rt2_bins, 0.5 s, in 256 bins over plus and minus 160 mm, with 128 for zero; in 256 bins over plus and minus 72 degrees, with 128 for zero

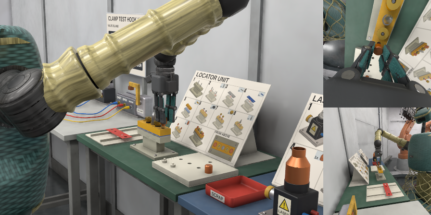R 643 -44 148, 0 -1 -100, 99 -17 0, 23. Camera -411 -1201 520, 65 73 -21, 74 -67 0

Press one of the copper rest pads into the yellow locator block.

0 129 133 127 128 128 128 225
